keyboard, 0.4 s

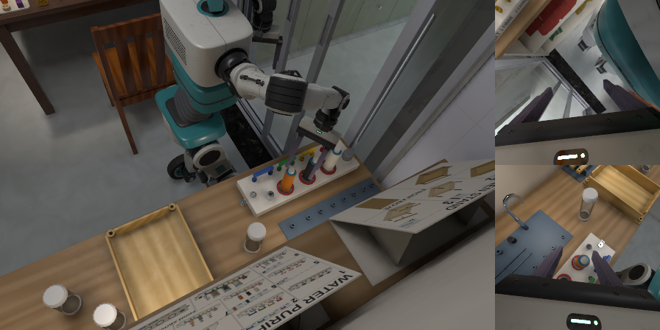R 261 961 587, -27 85 -44, -87 -2 49, 74. L 121 936 1046, 1 100 0, -100 1 4, 128. Base. Camera 1164, 8 85 52, 100 -9 0

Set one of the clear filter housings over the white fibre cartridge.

R> d16 r14 s17 i6 q15 l3
